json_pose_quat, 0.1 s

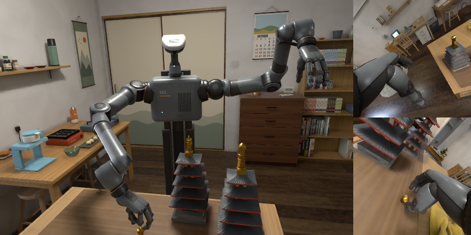R 665 -134 70, -2 -1 -100, 35 94 -1, 38, tips 17 19 124, 26 74 124, 6 74 125, -13 40 67. L 497 504 545, 0 -1 -100, -100 0 0, 96, tips 17 13 122, 29 -106 123, 6 -107 125, -18 -107 121. Base. Camera 1400 44 681, -96 -3 -28, -2 100 -4
{"right": {"position": [0.665, -0.134, 0.070], "rotation": [0.007, -0.175, -0.984, 0.004], "gripper": 0.038, "thumb": [0.017, 0.019, 0.124], "index": [0.026, 0.074, 0.124], "middle": [0.006, 0.074, 0.125], "ring": [-0.013, 0.040, 0.067]}, "left": {"position": [0.497, 0.504, 0.545], "rotation": [0.002, 0.707, -0.707, 0.002], "gripper": 0.096, "thumb": [0.017, 0.013, 0.122], "index": [0.029, -0.106, 0.123], "middle": [0.006, -0.107, 0.125], "ring": [-0.018, -0.107, 0.121]}, "base": [0.000, 0.000, 0.000]}

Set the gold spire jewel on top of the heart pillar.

{"right": {"position": [0.665, -0.136, 0.045], "rotation": [0.005, -0.175, -0.985, 0.001], "gripper": 0.019, "thumb": [0.018, 0.031, 0.122], "index": [0.026, 0.070, 0.124], "middle": [0.006, 0.068, 0.124], "ring": [-0.013, 0.040, 0.066]}}
